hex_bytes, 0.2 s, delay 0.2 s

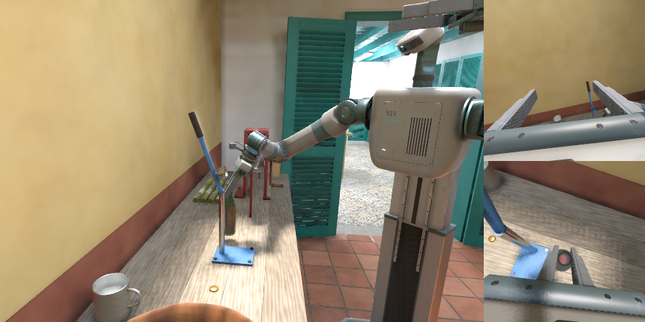R -60 414 1161, -49 87 -3, -7 -1 100, 26. L 360 -172 711, -96 8 26, 26 -1 96, 128. Camera 640, 0 23 97, 100 -2 0

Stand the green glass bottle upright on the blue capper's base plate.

7746478007FB7FC7E5FFC7FF7FB803800800800000
